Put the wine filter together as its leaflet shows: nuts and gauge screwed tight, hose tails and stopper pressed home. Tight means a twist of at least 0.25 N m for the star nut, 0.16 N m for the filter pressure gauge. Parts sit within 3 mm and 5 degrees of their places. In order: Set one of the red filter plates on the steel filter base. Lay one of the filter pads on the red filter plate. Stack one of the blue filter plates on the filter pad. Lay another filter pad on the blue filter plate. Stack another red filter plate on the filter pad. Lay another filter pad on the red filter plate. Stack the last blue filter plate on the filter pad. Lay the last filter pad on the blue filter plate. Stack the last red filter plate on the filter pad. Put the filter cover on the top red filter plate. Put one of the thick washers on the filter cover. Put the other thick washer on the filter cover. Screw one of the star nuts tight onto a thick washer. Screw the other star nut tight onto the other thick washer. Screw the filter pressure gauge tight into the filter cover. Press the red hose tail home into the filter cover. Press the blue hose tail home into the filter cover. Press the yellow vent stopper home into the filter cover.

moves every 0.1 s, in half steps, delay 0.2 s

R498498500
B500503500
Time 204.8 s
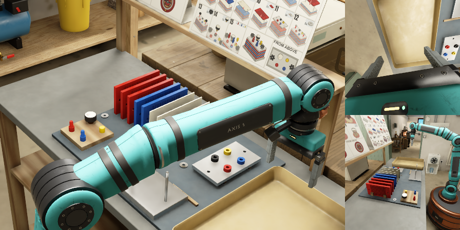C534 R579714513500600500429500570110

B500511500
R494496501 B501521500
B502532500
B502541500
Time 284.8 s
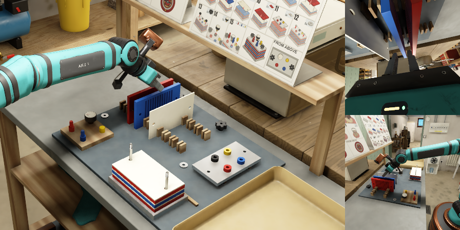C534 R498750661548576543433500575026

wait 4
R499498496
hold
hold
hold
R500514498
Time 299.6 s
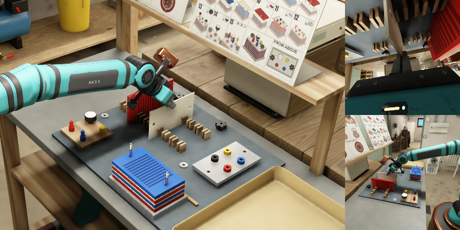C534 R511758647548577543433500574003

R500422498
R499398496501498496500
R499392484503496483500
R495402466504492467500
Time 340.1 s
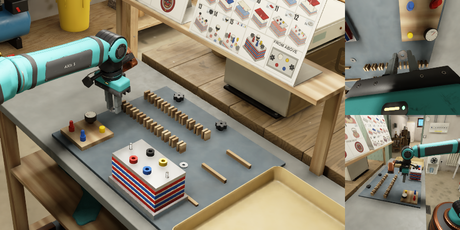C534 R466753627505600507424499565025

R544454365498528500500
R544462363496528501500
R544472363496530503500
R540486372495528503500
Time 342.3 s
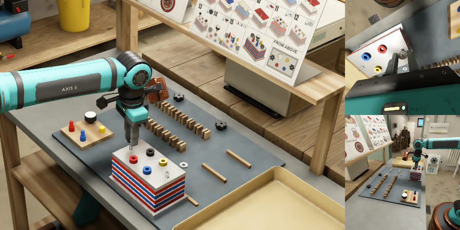C534 R481749583500600500450500586025

R496524499
R498524498
R498522498
R498514498
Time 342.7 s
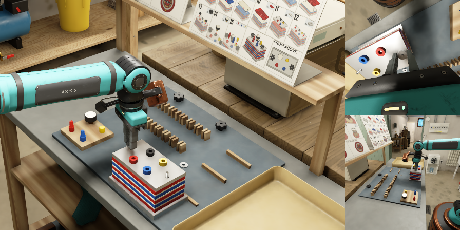C534 R481753583500600500450500586025

R498506500
hold
hold
R498500498500500500511
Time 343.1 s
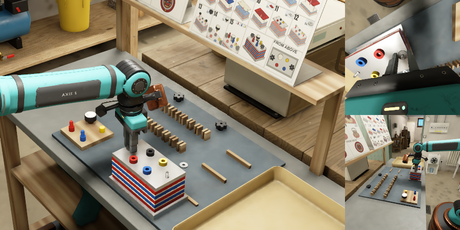C534 R481755583500600500450500586025

hold
hold
hold
R500488500
R500470500
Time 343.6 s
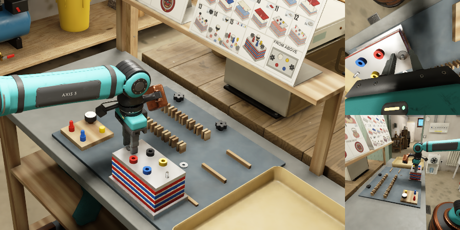C534 R481755583500600500450500586036

R504448501502500498500
R511428504505500493500
R527428511508500488504
R549444521508500488500
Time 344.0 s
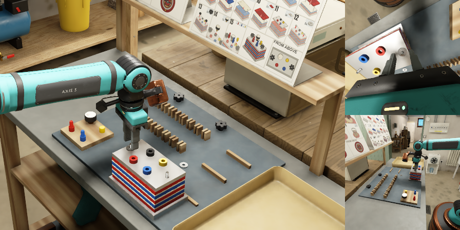C534 R482748583501600501450500586036

R575480530506500489500
R600520539505500493500
R611554543
R613576543500500500500
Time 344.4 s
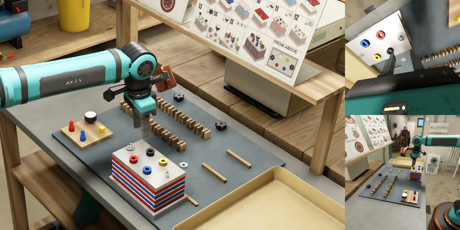C534 R493743588507600505450500586040

R606594540498500502500
R597604536497500505500
R584612530495500505500
R566616526493500507500
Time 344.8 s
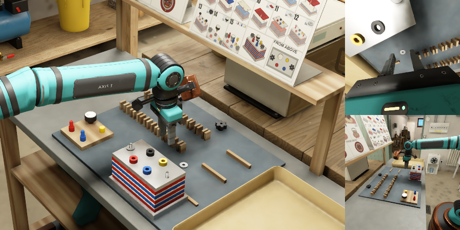C534 R511758595506600504450499586040

R544604518494500509500
R524576509
R509546504497500505500
R500520500
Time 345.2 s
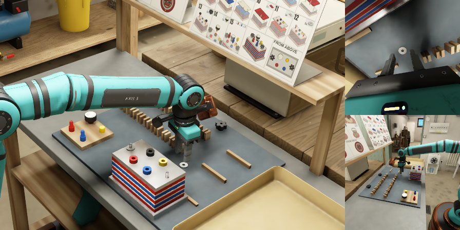C534 R521777599501600500450500586040

R500508500
hold
R498498500
R498498500
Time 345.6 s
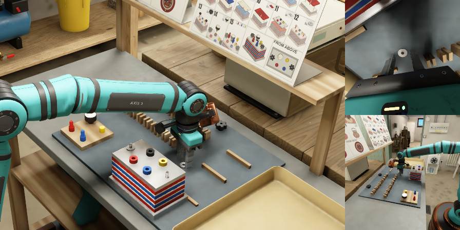C534 R521779599500600500450500586040

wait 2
R498508500
R498516500
R498518500
R498512500
hold
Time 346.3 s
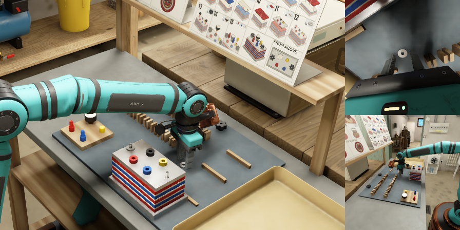C534 R521781599500600500450500586040

R498500498502498500480
hold
R498500498500500500500
hold
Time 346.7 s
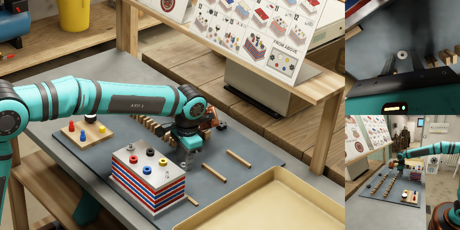C534 R521782599500600500449500586027

R496496501
R498480500502500498495
R497456496503500495500
R494418481505502493500
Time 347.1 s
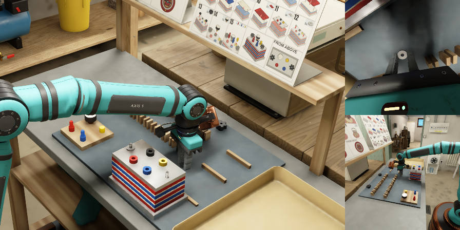C534 R521782599500600500449500586024

R488388462506506489500
R481376436506510489500
R475376413506512489500
R467390394503516493500
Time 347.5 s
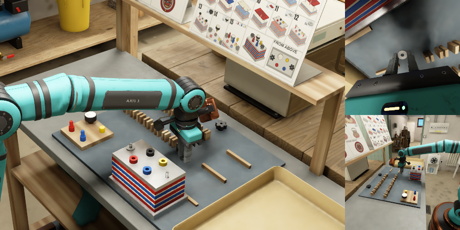C534 R520769595505600503451500587024

R464402381502518498500
R458420370498522502500
R457438364497522505500
R458466372496522509500
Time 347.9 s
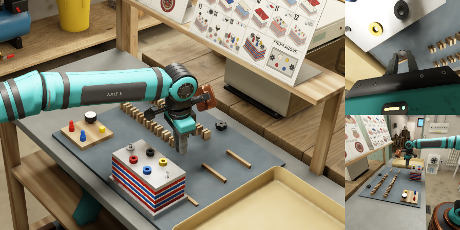C534 R515749575508600505461499592024

R462492389494520511500
R473512424494514513500
R483522454494508511500
R492522479
